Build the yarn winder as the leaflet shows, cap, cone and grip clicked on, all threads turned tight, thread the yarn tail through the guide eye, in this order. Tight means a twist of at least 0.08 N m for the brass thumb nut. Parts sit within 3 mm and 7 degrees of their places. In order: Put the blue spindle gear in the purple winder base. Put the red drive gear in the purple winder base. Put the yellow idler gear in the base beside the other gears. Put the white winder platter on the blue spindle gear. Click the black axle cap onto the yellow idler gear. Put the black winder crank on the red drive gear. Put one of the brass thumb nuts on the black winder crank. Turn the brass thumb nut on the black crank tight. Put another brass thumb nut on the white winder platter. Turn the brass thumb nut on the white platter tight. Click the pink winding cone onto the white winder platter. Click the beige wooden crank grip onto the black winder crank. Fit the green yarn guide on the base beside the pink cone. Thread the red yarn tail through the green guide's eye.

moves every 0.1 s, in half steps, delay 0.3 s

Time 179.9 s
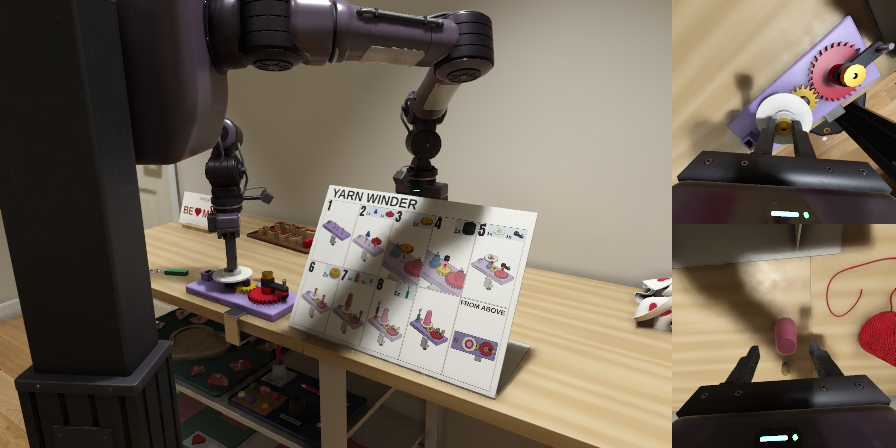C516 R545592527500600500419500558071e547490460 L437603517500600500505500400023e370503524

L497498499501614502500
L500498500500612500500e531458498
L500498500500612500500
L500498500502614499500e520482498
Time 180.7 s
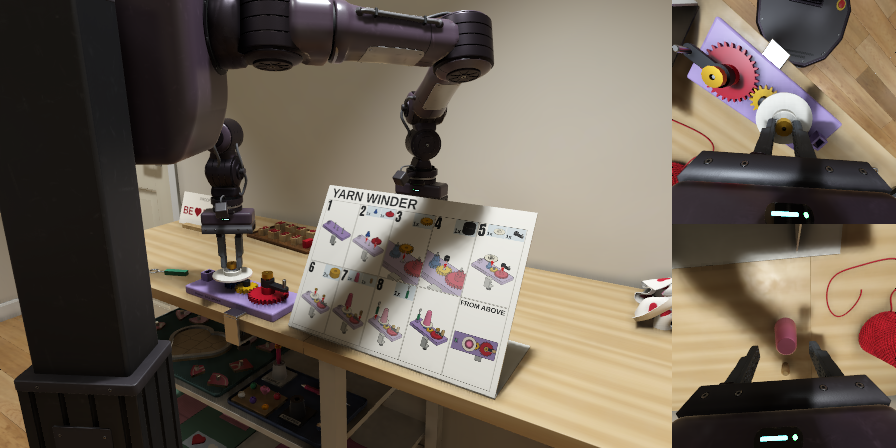C516 R544592527500600500419500558071e547490460 L437603517500600500403500523023e379487525

L502498499502614499500e502504499
L502498499500614500500e502508499
L502498499500612500500e506498498
L502498499499614498500e506494498
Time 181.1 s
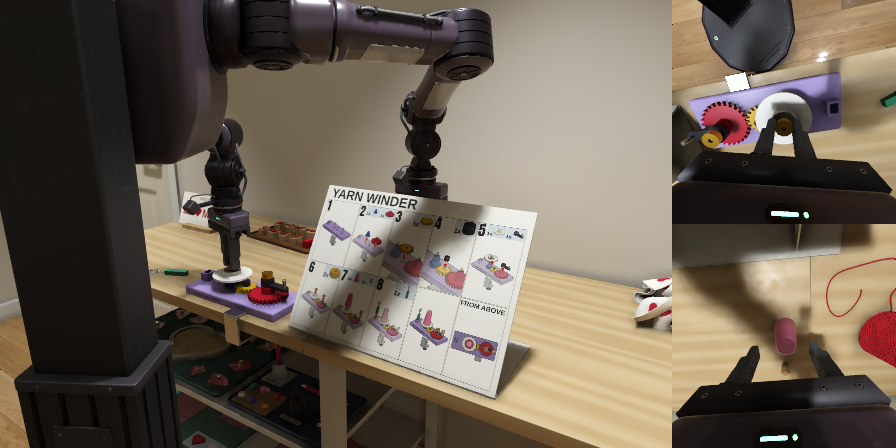C516 R544592527500600500419500558071e547490460 L436603517500600500455500589023e380487525

L499498498500614500500e502502499
L497498499500614500500e500508500
L496498501500616500500
L498498501500616500500e524474496
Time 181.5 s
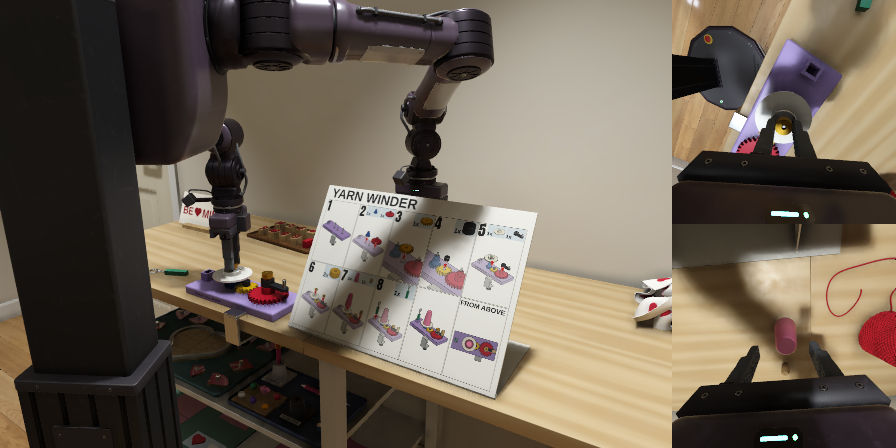C516 R545592527500600500419500558071e547489460 L437603517500600500529500596024e380486524

L500498500502608499500
L500498500502566499500
L500498500500522500500
hold
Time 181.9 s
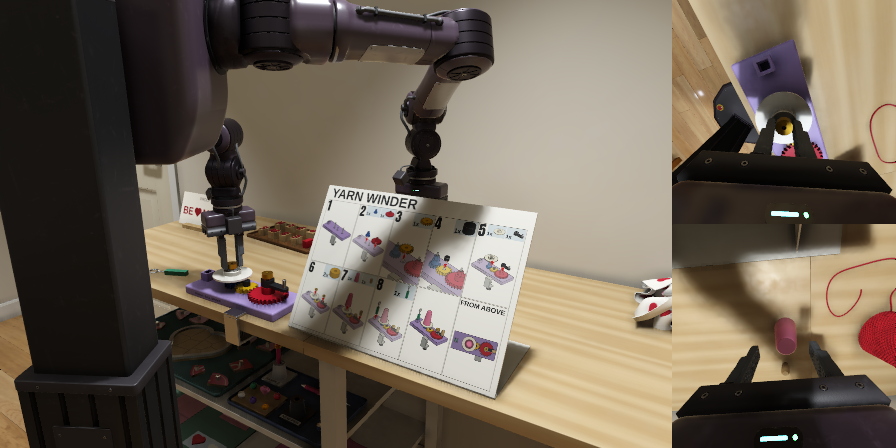C516 R544592527500600500419500558071e547490460 L437603517500600500595500530024e383482524

hold
L499498498502502499514
hold
L499498498499500498500
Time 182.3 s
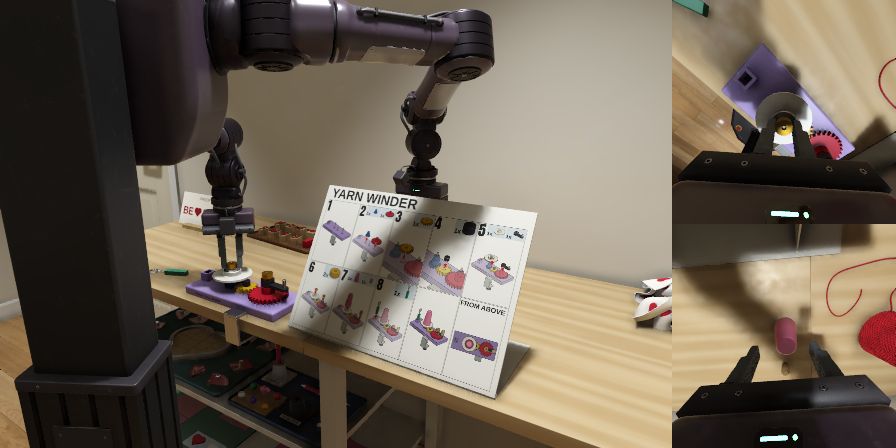C516 R545592527500600500419500558071e547490460 L437603517499600500599501511023e384481523

hold
hold
hold
R498506501500500500488 L496486499500496500500
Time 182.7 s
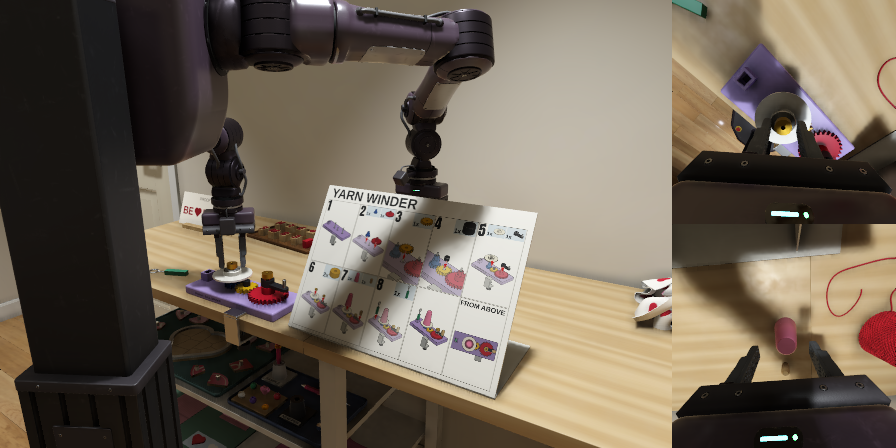C516 R545592527500600500419500558071e547490460 L437603517500600500599500511037e384481523

R498524507 L494466500500492500500
R499540509499498498500 L473458502500478500500
R499548503 L438466510500456500500
R496548499 L407478517500440500500
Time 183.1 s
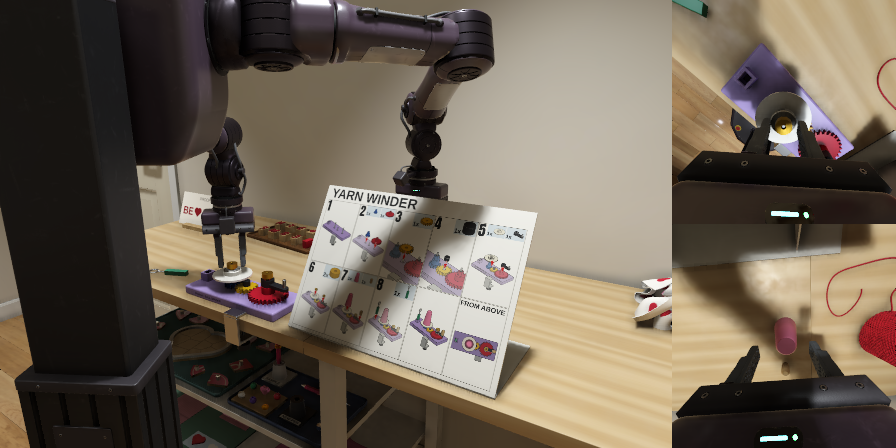C516 R545592527500600500419500558071e547490460 L437602517500600500599500512037e383480524

R495546497 L392488518500434500500
R497536497502500499473 L388494517500430500500e376524500
R499516498 L388496519500430500500e366532489
L390492519500434500500e372528474
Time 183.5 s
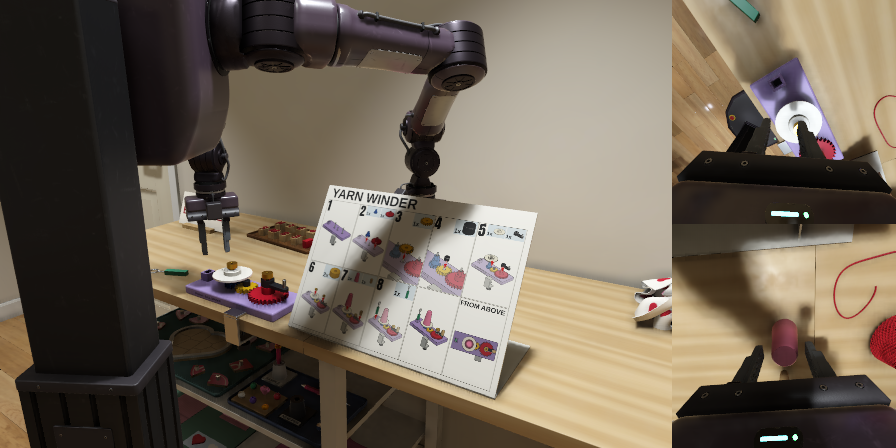C516 R545604529500600499418500557059e544495466 L422595520500600500588500547037e363475526

L399488518500436500500e383522464
L412490514500446500500e408506462
L434490511500460500500e440496471
L459494505500474500500
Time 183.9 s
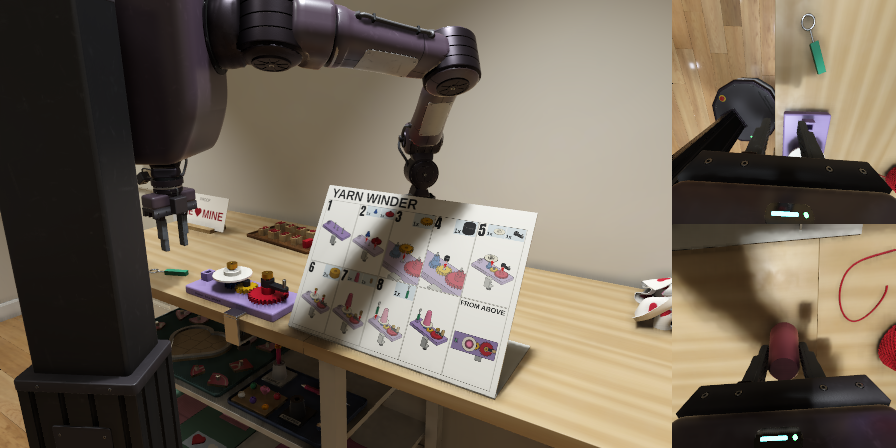C516 R545608528500600500418500557041e544496467 L400593524500600500557499582037e340480523

L484496503
hold
hold
hold
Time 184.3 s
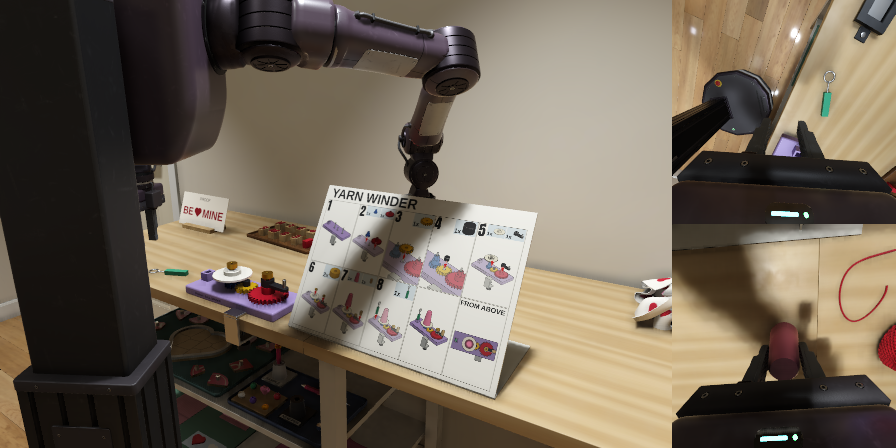C516 R545608528500600500418500557041e544496467 L386592527501600500528499596037e324481516

R496474499500496500500 L497500499500500500500
R488448502500488500500
R459434509500468500500
R428432517500446500500 L497498497
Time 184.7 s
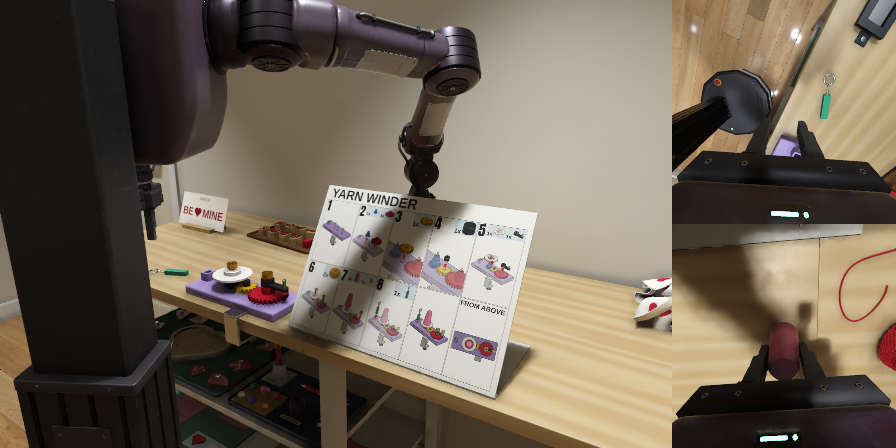C516 R545607528500600500418500557041e544495466 L385592527501600500527500596037e324481516

R408436521500436500500
R396444523500434500500e486484542
R390454517497432499500
R388458511500432500500
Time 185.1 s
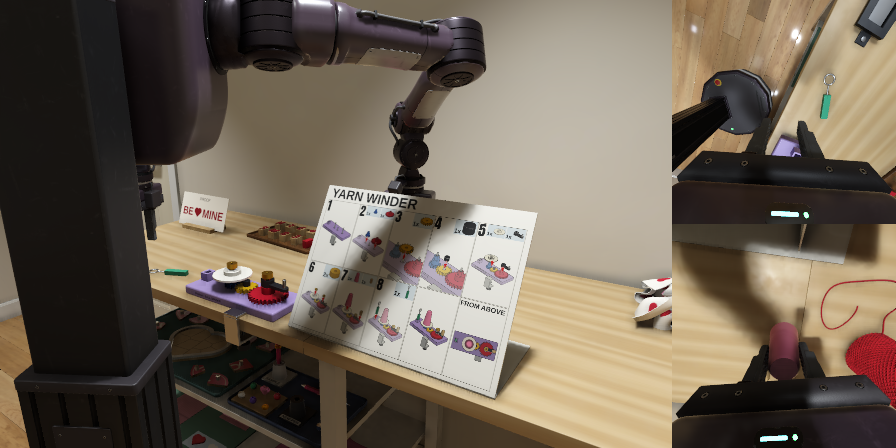C516 R534593532500600501404500530041e545491466 L385592527501600500527500596037e324481516

R386464505500432500500
R385468501500434500500
R383472496500434500500e463488562
R382476487500434500500e458472566
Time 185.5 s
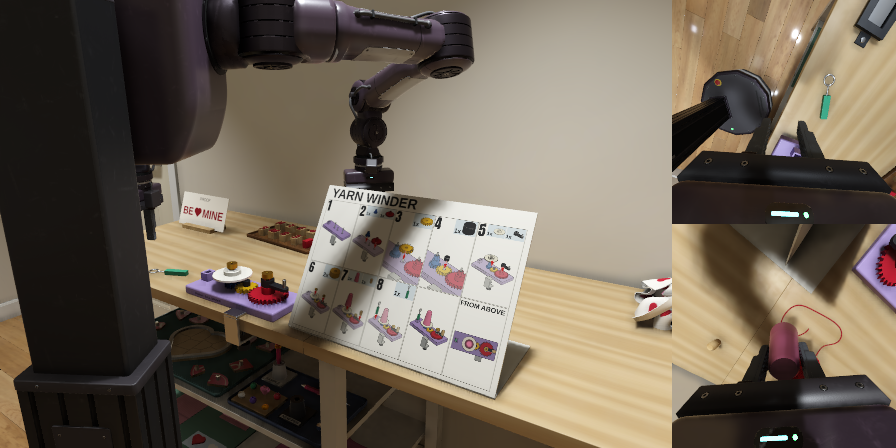C516 R512585535500600500401500484041e542489473 L385592527501600500527500596037e324481516

R383482481500436500500e454472565
R385486476498444501500e445476564
R385490470499468503500e442482561
R385494463e437486558
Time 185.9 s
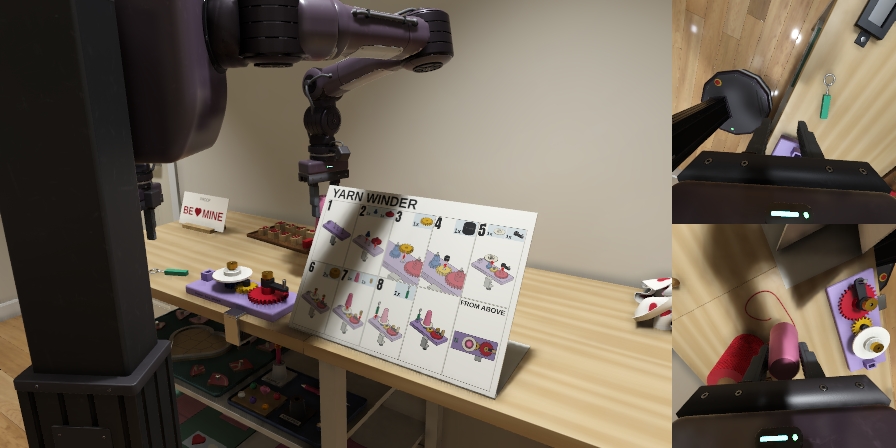C516 R483578534501600500427501432041e532484489 L385592527501600500527500596037e324481516

R388500458500500500500e425488560
R392506453e421500555
R400516450e429516546
R415528452e430528537
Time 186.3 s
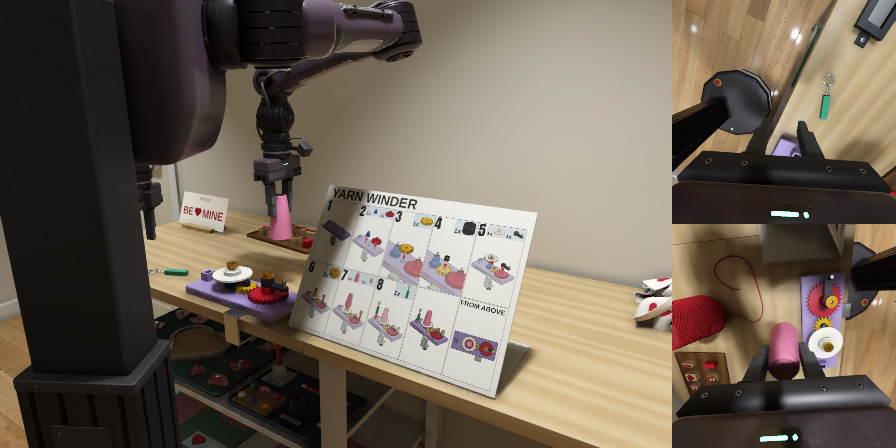C516 R458577528500600500442500418041e518480502 L385592527501600500527500596037e324481516

R448536470
R482542485
R499524496
R504506499
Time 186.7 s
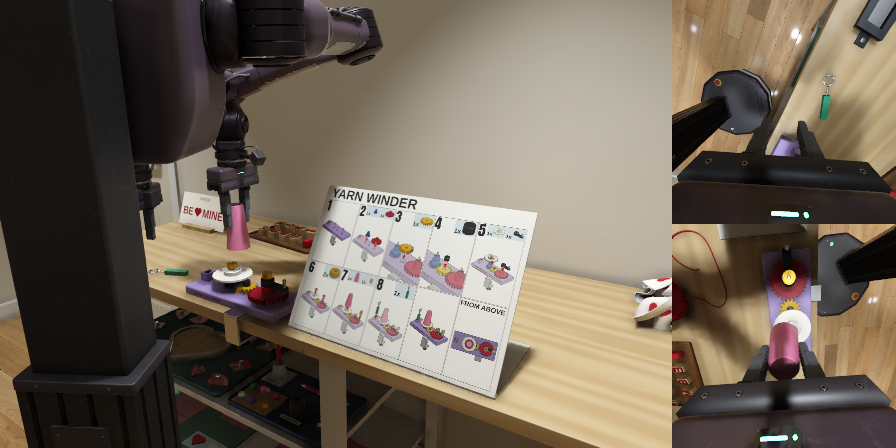C516 R437582518501600500442500418041e503485511 L385592527501600500527500596037e324481516

hold
hold
hold
hold
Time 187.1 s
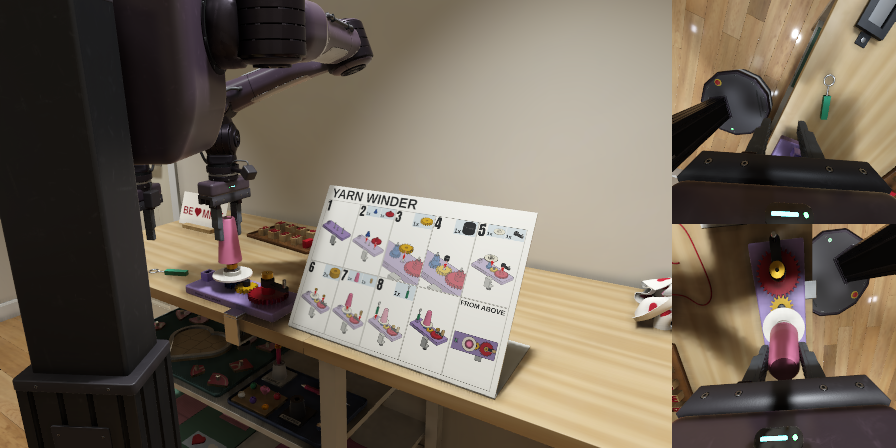C516 R436586517500600500442500419041e502487511 L385592527501600500527500596037e324481516

R504500499
hold
hold
hold
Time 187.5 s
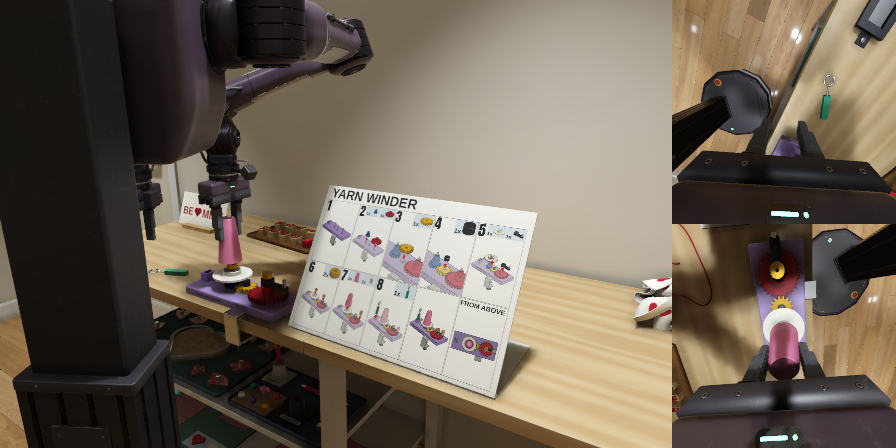C516 R436586517500600500442500418041e503487511 L385592527501600500527500596037e324481516

R503500497
R504504494
R504506492
R503508495
R501510497
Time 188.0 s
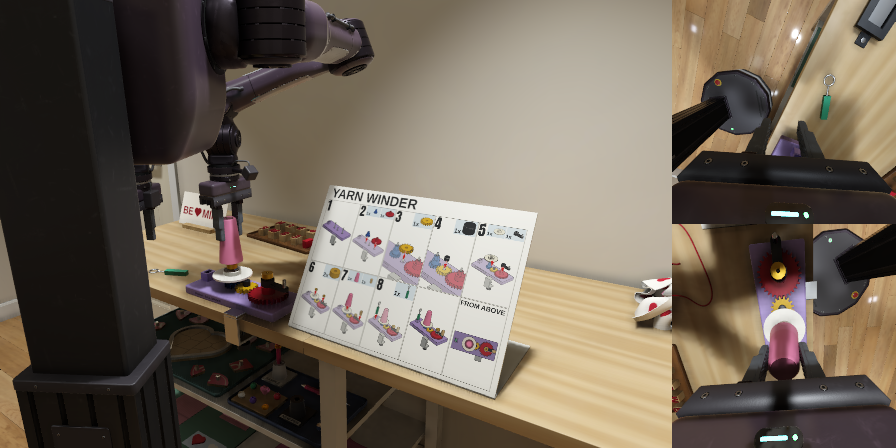C516 R437586517500600500442500418041e503487511 L385592527501600500527500596037e324481516

R499510498
R499508498503500501500
R501508497
R501510497
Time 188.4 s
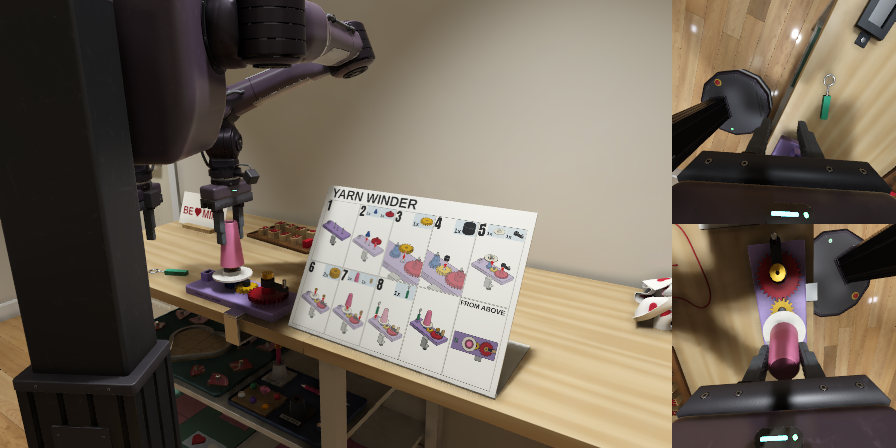C516 R437589517500600500442500418041e503489511 L385592527501600500527500596037e324481516

R501510497
R501510497
R501510497
R501510497
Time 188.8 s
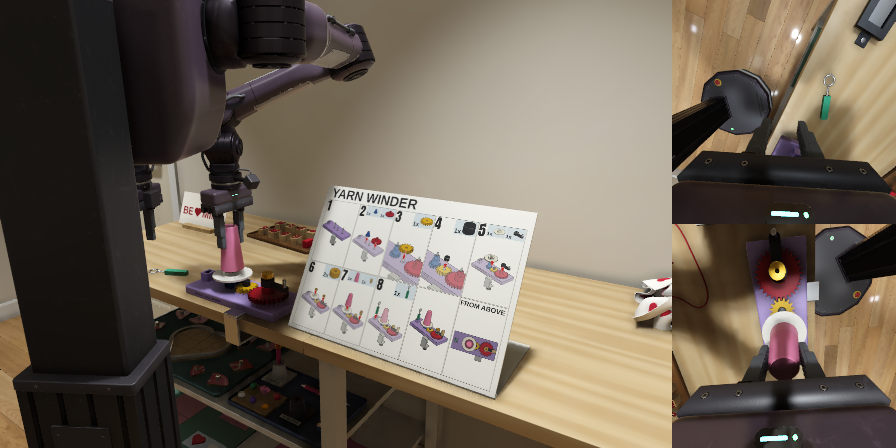C516 R437591517500600501442500419041e503490510 L385592527501600500527500596037e324481516

R500510500
R500508500
R501498497
hold
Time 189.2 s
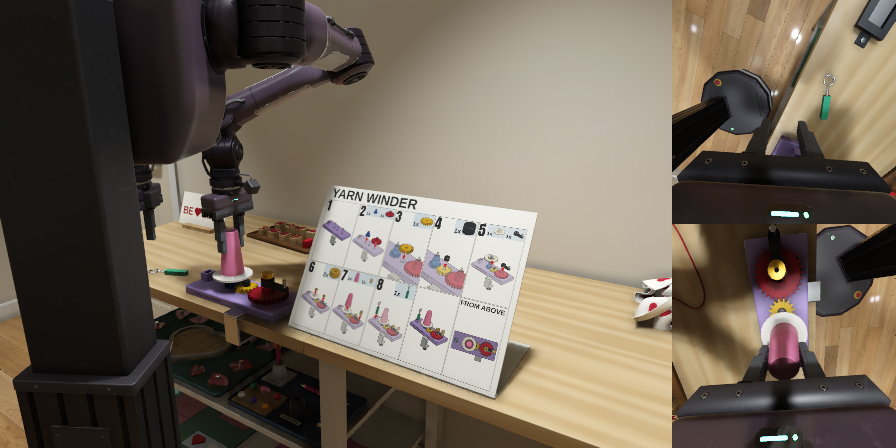C516 R437593517500600501442500418041e503491510 L385592527501600500527500596037e324481516

hold
hold
hold
hold
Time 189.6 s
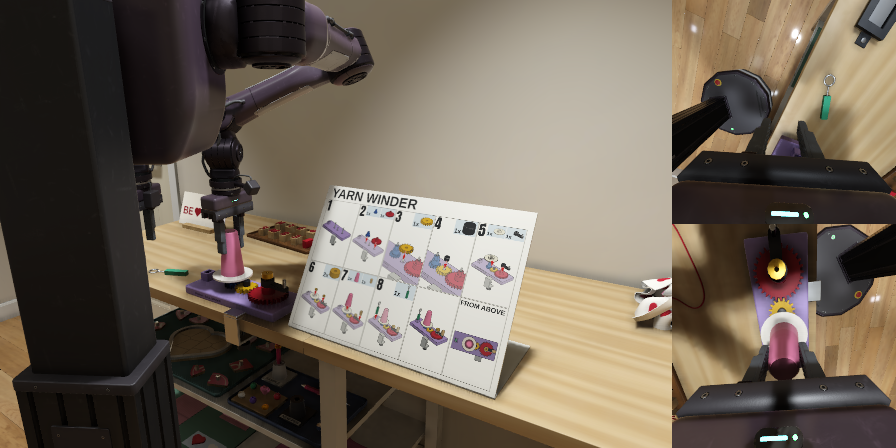C516 R437594517500600501442500418041e503491510 L385592527501600500527500596037e324481516

R501504497
R501510497
R501514497
R501520497
hold
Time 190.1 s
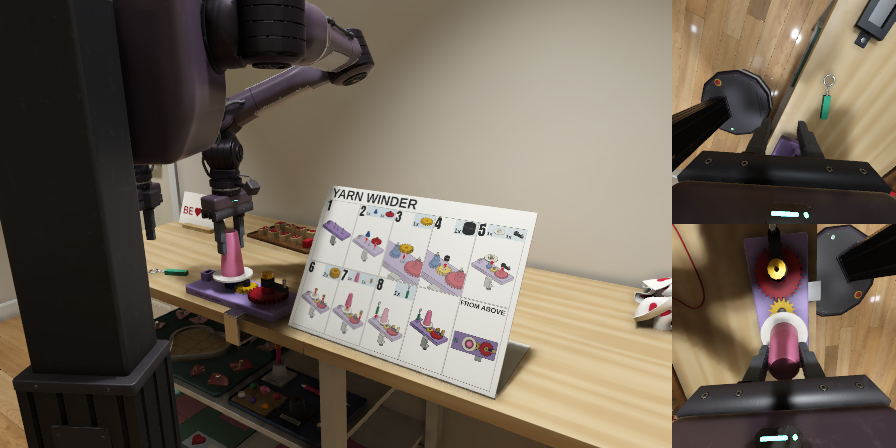C516 R437594517500600501442500418041e503492510 L385591527501600500527499596037e324481516

hold
R503510497
R503502497
R503494497
R501486497
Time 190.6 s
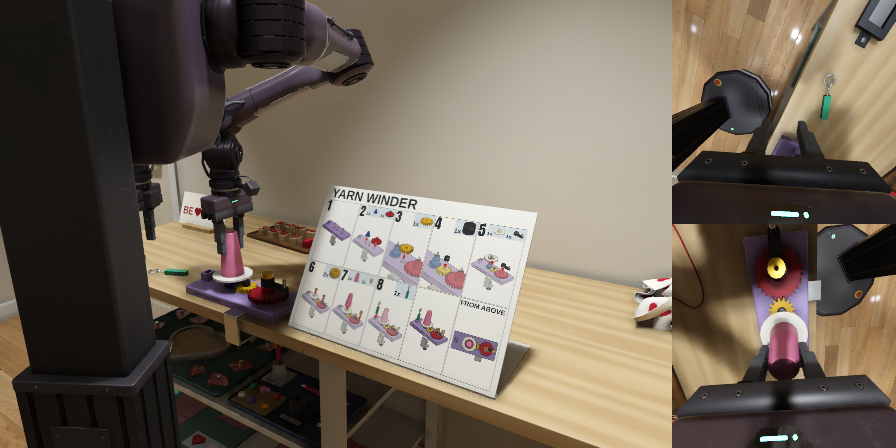C516 R437594517500600501442500418041e503492510 L385592527501600500527499596037e324481516

hold
R501494497
R501494497
hold
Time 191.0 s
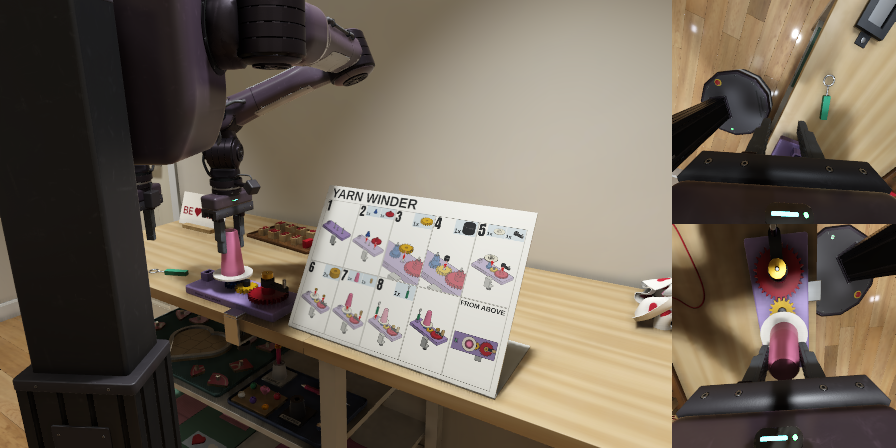C516 R437593517500600500442500418041e503491510 L385592527501600500527500596037e324481516

R501496497
R501500497
R501506497500500500513
R501508497
hold
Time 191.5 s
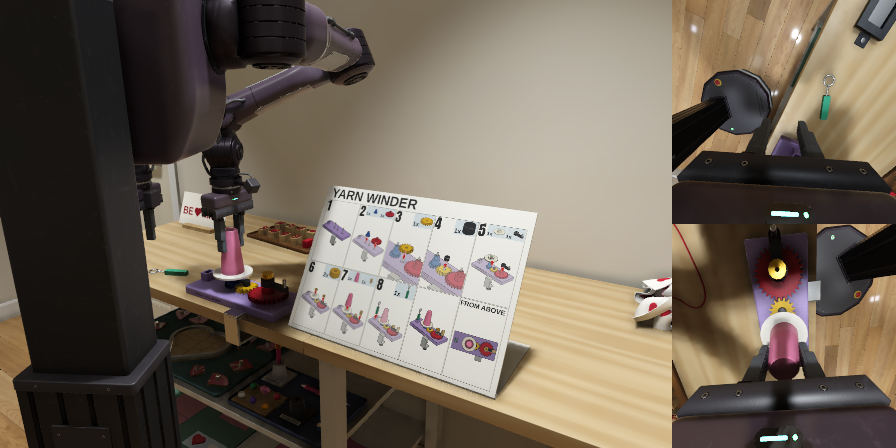C516 R437593517500600501442500418041e503491510 L385592527501600500527500596037e324481516

hold
hold
hold
R501494497
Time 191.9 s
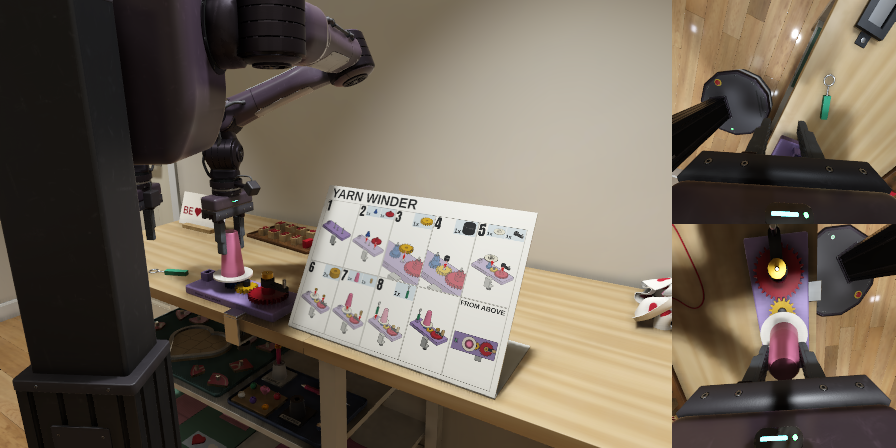C516 R437594517500600500442500418053e503492510 L385592527501600500527500596037e324481516

R501466497
R504436499500498500500
R523414505501492497500e523442493 Le503502501
R547408510501486496500e531412484
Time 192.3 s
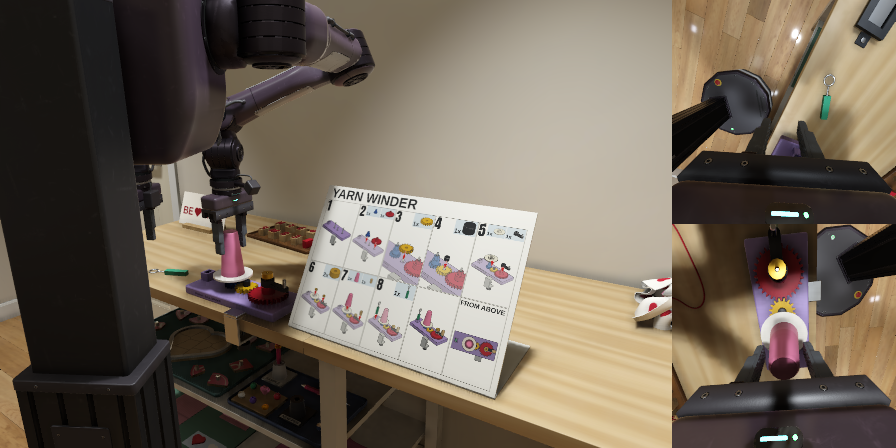C516 R437593517500600500442500418054e503492510 L385592527501600500527500596037e324481516

R577422517501480496500e552418466
R602442524501476496500e568434449
R614458526500476494500e573450441
R618466527502476493500e568472438
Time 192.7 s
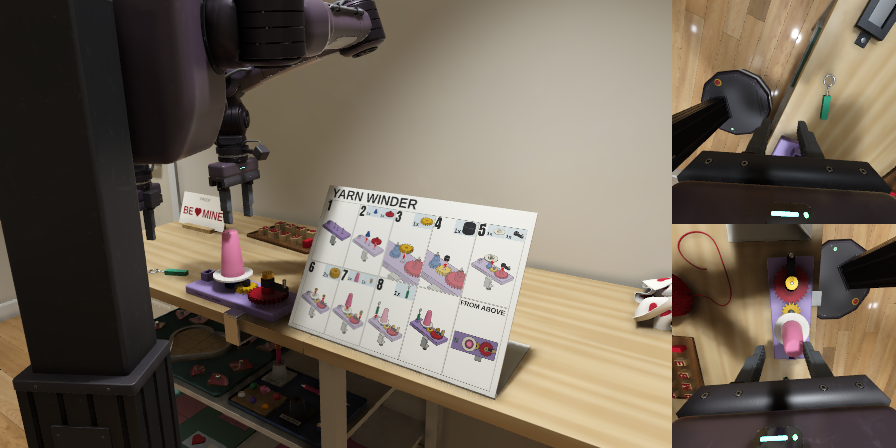C516 R447572520502600501451502413054e512474506 L385592527501600500527500596037e324481516

R619476529502474493500e564486437
R619486529502474493500e552496441
R619496529499474492500e547502445
R621502530499474492500e538504450
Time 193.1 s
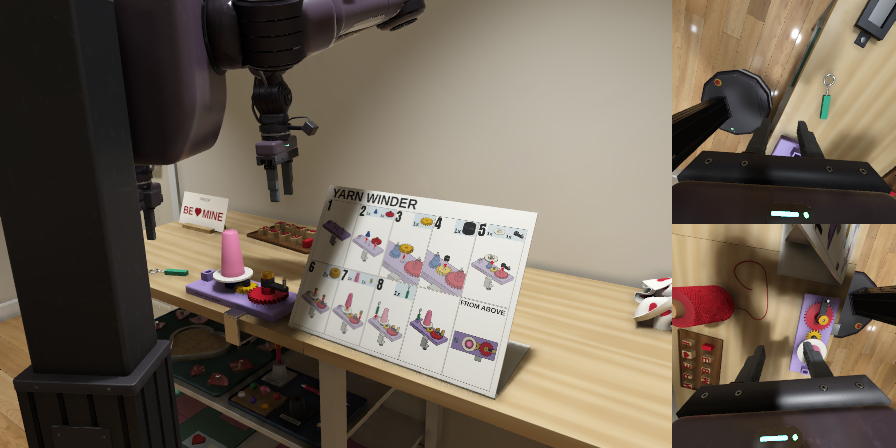C516 R470565525505600503466505406054e524467495 L385591527501600500527500596037e324481516

R619512531501476491500e531512459
R617520530501476491500e523514467
R614530528499474492500e517516476
R612536529500474494500e517532480
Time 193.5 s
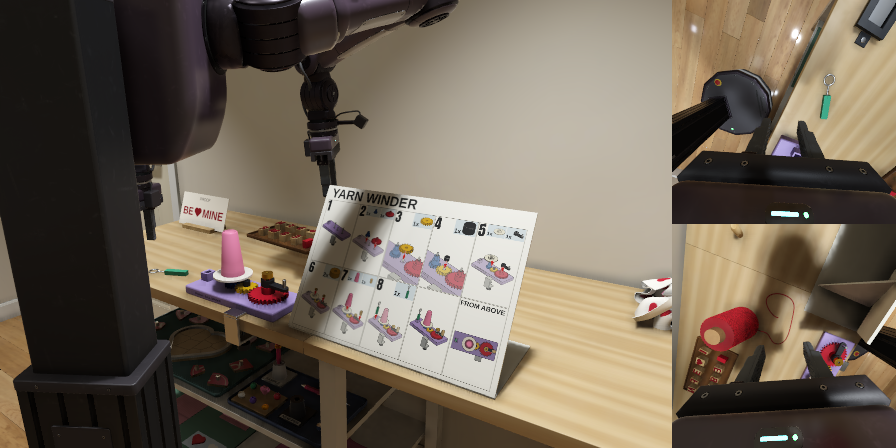C516 R500565533510599505488506401054e538468479 L385592527501600500527500596037e324481516

R611544525499474492500e513538487
R607550524499474492500e506538498
R603558526499474492500e502544506
R598564525499474492500e495544518
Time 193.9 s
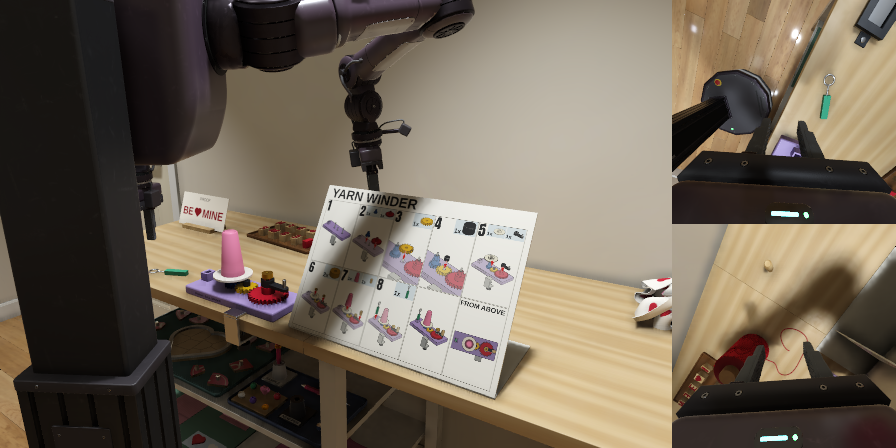C516 R526574539514599506507505400054e542474473 L385592527501600500527500596037e324481516

R592572525499474492500e489542525 Le503502503
R586576525499476492500e480544536
R574582520499476492500
R558582517499478492500
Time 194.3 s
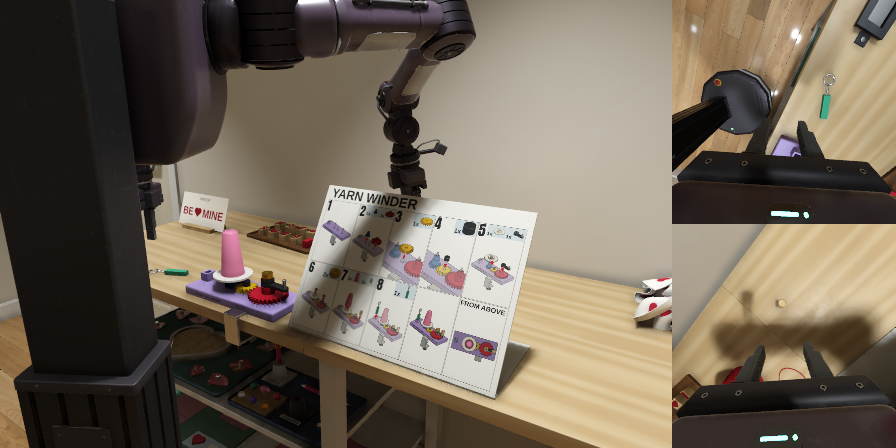C516 R546586545518598507525503403054e542481474 L385591527501600500527500596037e324481516

R533570510500486494500
R508552504501492497500
R494528500
hold
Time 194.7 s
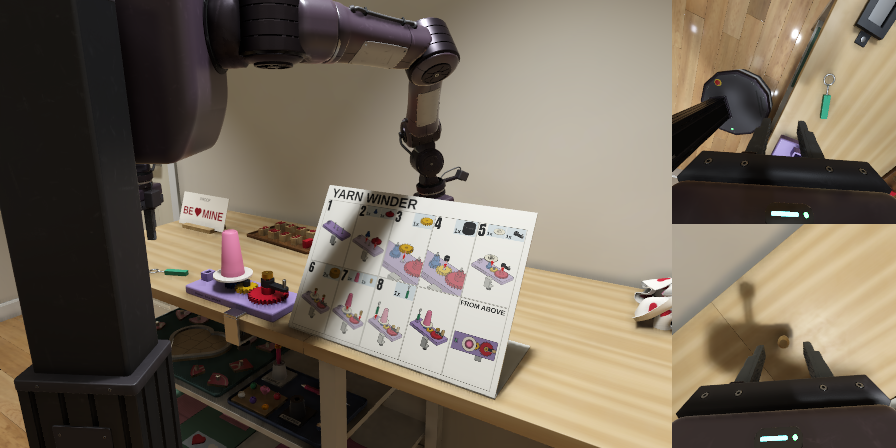C516 R563604549522597509540499408054e537491482 L385592527501600500527500596037e324481516

hold
hold
hold
hold
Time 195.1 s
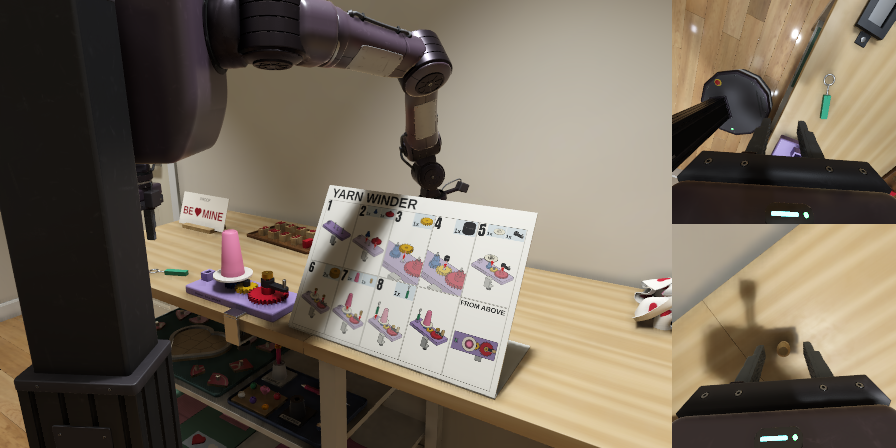C516 R563610549522597510542500409054e535495484 L385592527501600500527500596037e324481516

hold
R495496497
hold
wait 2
R496508499500500500484
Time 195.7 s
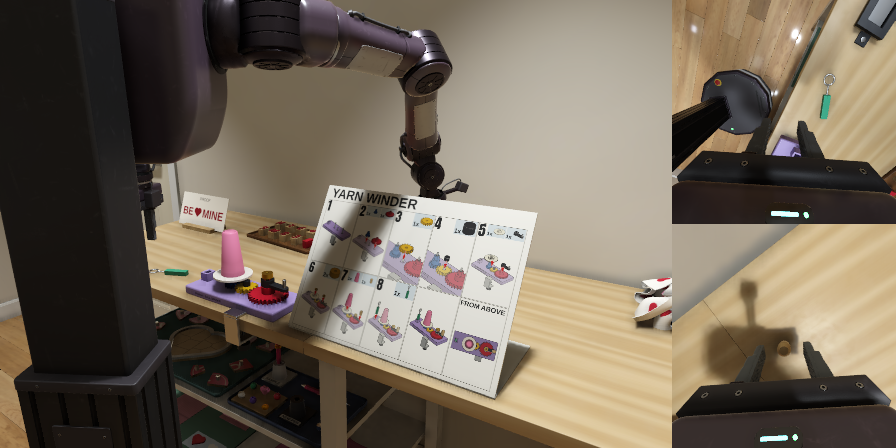C516 R563610549522597510542500409054e535495484 L385592527501600500527500596037e324481516

R495522497
R495534497
R497540499502500499500
R497526499
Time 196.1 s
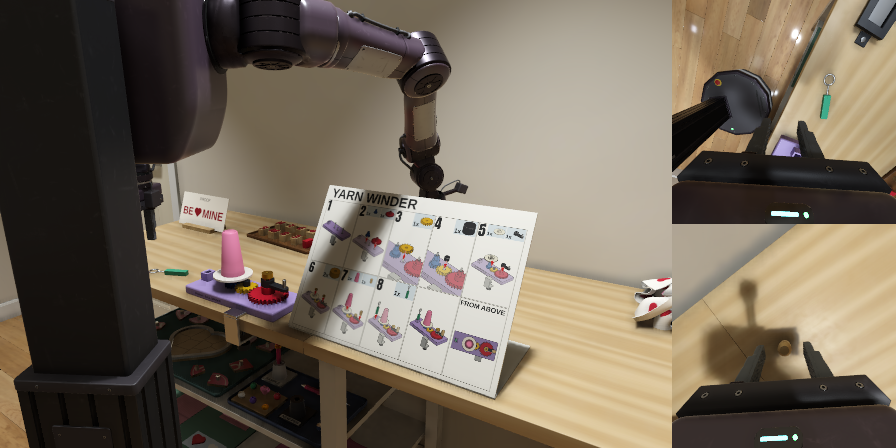C516 R562612549522597510542500409054e534496485 L385592527501600500527500596037e324481516

hold
hold
R499496496500500500473
hold
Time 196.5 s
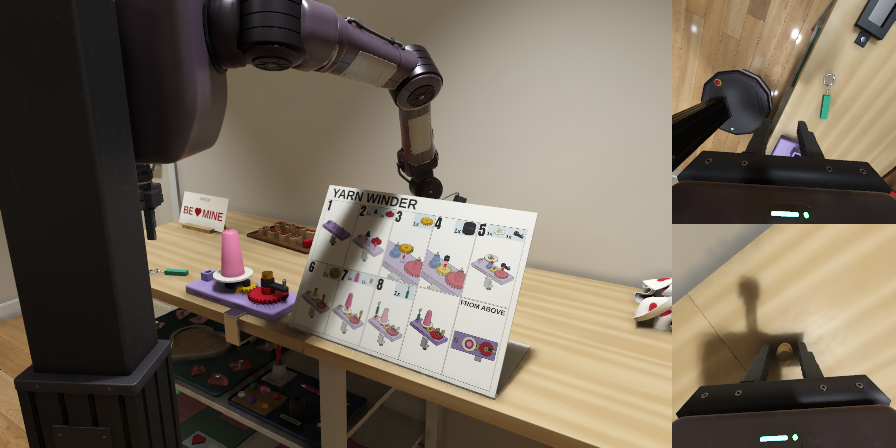C516 R562619549522597510542500409038e531501487 L385592527501600500527500596037e324481516

hold
hold
hold
hold
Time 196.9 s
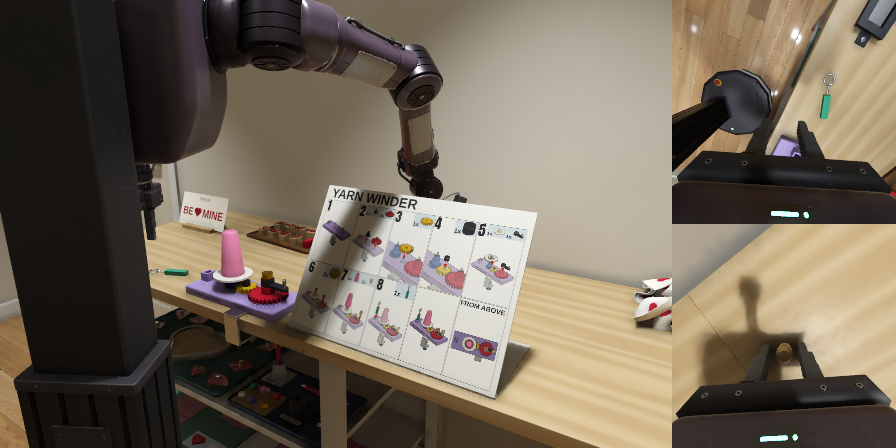C516 R562619549522597510542500409038e531501487 L385592527501600500527500596037e324481516

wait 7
R499496496
hold
hold
hold
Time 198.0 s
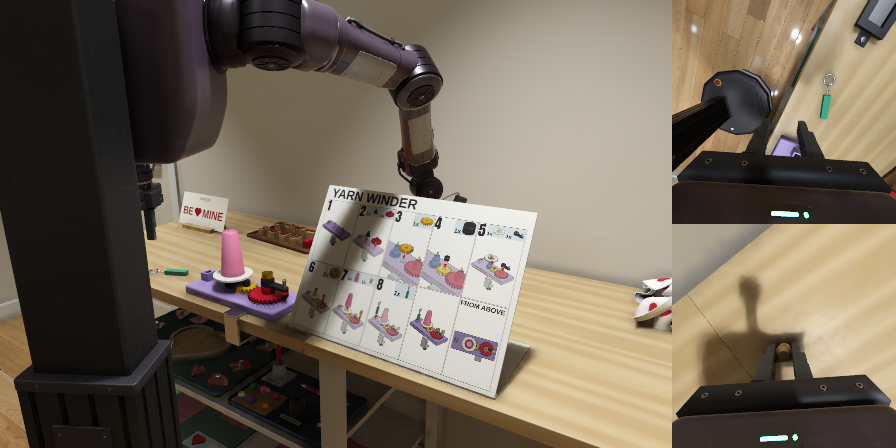C516 R562619549522597510542500409021e531501487 L385592527501600500527500596037e324481516

R493470498 L478512497503488491500
R485444500 L456528495506474479505e415534439
R456426501502500499500 L432542492506462467500e385542398
R425418503 L415552492505454456509e386540369
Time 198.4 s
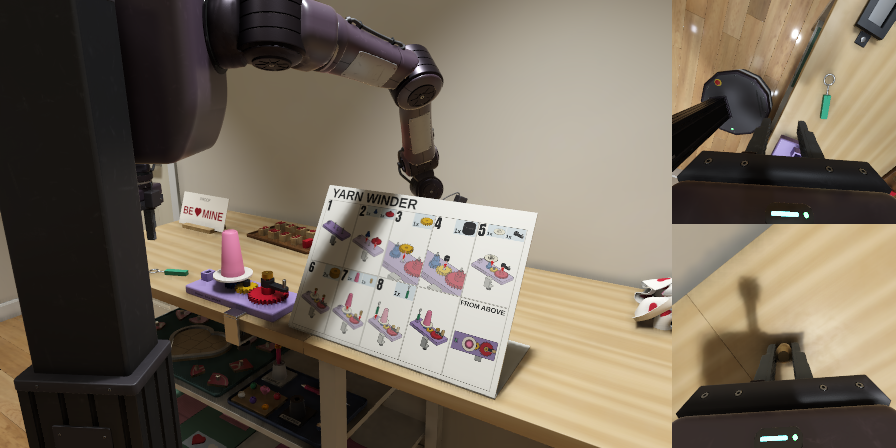C516 R562618549522597510542500409021e532501486 L385592527502600501526499596037e324481516

R409422504503500501500e510458493 L409556492502450453500e406540360
R402432502503500501500 L412554495500452454500
R399440501503500501500 L428540498498464463500
R397446500 L451528499498476473500
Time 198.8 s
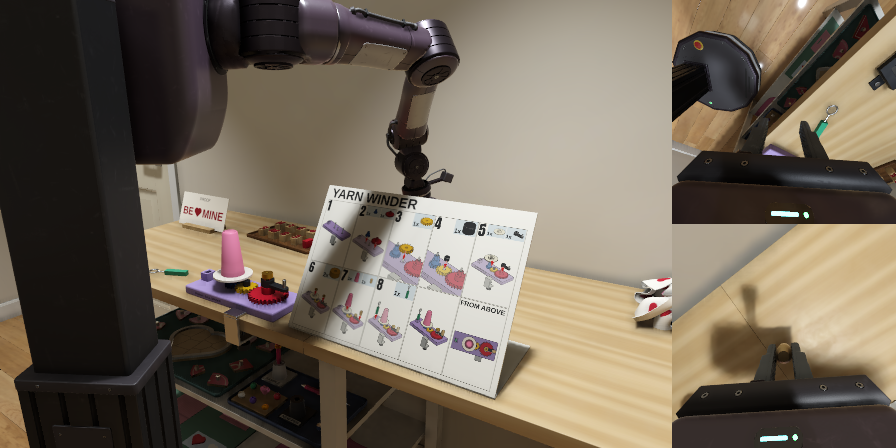C516 R551602550522597512542501409021e537491481 L370602526527596508494494600046e301489495

R396452496503500501500 L477514499500486485500
R393456488503500501500e486484521
R391458481503500501500e482484529
R388462477e475490533
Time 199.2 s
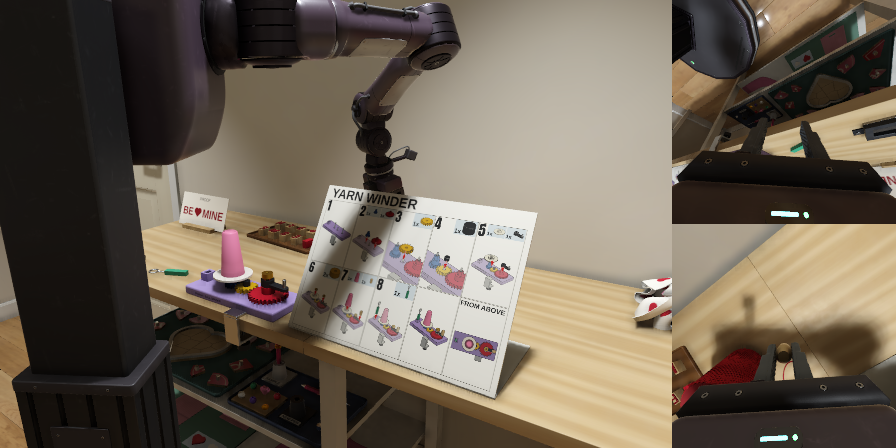C516 R528588550522597514542504410021e538485481 L356611525547587516469500595046e292492477

R388468471503500501500e472492536
R390472466e467490540
R390478460503498501500e460480545
R392486453e446464553
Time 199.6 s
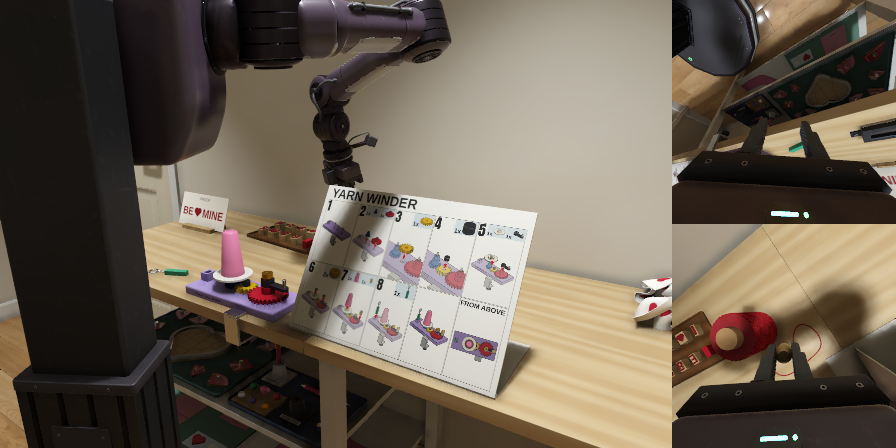C516 R500579546521596517542506410021e534481487 L356611525547587516468500595046e291493475

R397490443503500501500e437464554
R399490436e431466552
R404494430503500503500e422472550
R412498428e414470547
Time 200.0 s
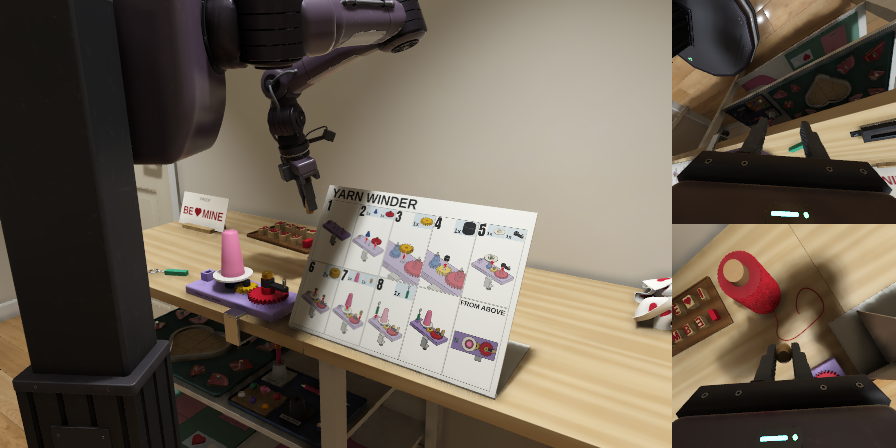C516 R476575536520596519543509410021e522475498 L356611525547587516468500595046e292492476

R429500435e411468537
R447500448501500502500e428478525
R471498469
hold
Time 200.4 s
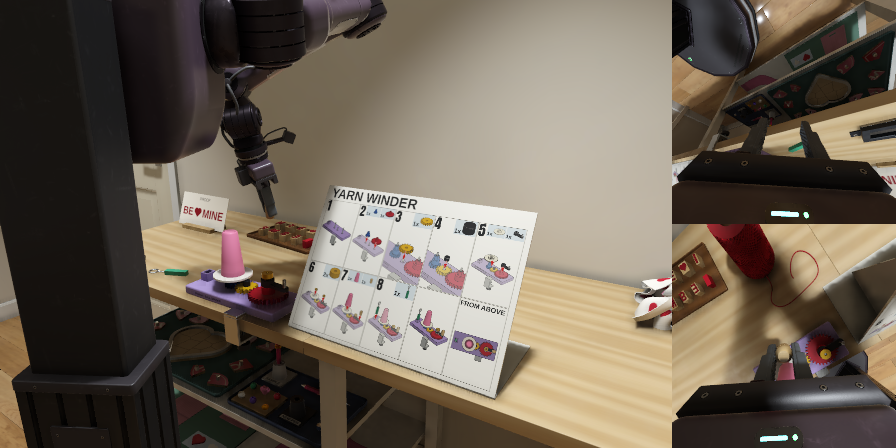C516 R457574522519596521544511411021e508470507 L355611525547586516468500595046e292492476

hold
hold
hold
hold
